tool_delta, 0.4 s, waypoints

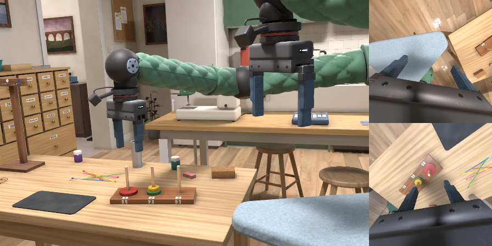R -159 236 911, 0 100 0, -76 0 65, 66. L 159 114 605, 0 100 0, -43 0 90, 110. Camera 380, -1 20 98, 100 5 0

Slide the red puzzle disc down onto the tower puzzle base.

R491500491500500500500 L500500500500500500500
